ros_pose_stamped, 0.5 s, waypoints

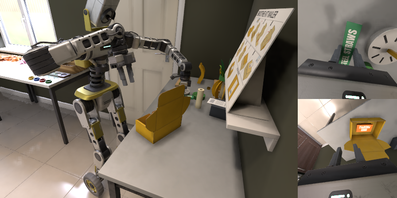R 386 -150 1123, 29 0 -96, 0 100 0, 36. L 450 340 875, 0 0 -100, -35 94 0, 35. Base. Camera 855 -672 1407, -50 73 -47, 82 57 2
right_pose: {position: {x: 0.3859, y: -0.1500, z: 1.1231}, orientation: {x: 0.001, y: 0.989, z: 0.002, w: 0.145}}
right_gripper: {position: 0.0360}
left_pose: {position: {x: 0.4502, y: 0.3405, z: 0.8752}, orientation: {x: 0.176, y: -0.984, z: 0.001, w: 0.000}}
left_gripper: {position: 0.0351}
base: {forward: 0.0000, left: 0.0000, turn_left: 0.000}

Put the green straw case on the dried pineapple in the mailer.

right_pose: {position: {x: 0.3859, y: -0.1501, z: 1.1230}, orientation: {x: 0.001, y: 0.989, z: 0.002, w: 0.145}}
left_pose: {position: {x: 0.4168, y: 0.1602, z: 0.9403}, orientation: {x: 0.415, y: -0.910, z: 0.001, w: 0.000}}
left_gripper: {position: 0.0322}
